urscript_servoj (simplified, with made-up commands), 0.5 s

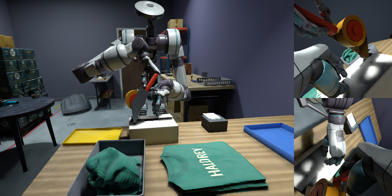R joints 63 41 -55 126 55 -88 -36, 577 -88 297, 52 -33 -79, -1 92 -39, 17, tips 15 40 153, 29 75 153, 5 79 154. L joints 9 14 -30 123 -4 -49 17, 569 -37 141, 49 -20 -85, -78 33 -53, 14, tips 20 -41 153, 30 -75 154, 6 -75 155. Torso joints 561. Base. Camera 1473 -171 473, -96 8 -26, 9 100 -3
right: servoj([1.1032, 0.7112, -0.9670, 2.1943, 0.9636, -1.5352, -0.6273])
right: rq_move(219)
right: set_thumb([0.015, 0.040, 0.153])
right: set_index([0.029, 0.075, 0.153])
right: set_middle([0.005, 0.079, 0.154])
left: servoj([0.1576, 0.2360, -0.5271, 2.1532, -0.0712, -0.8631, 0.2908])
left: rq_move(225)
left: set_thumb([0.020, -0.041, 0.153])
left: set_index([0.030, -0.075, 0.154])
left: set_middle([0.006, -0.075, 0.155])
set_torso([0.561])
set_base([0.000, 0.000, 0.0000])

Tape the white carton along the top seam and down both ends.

right: servoj([1.1336, 0.5658, -1.0230, 2.1444, 0.9043, -1.5849, -0.5461])
right: rq_move(252)
right: set_thumb([0.024, 0.069, 0.143])
right: set_index([0.030, 0.063, 0.149])
right: set_middle([0.007, 0.068, 0.149])
left: servoj([-0.0807, 0.1269, -0.4739, 2.0919, -0.4532, -0.3299, 0.4487])
left: rq_move(222)
left: set_thumb([0.023, -0.039, 0.154])
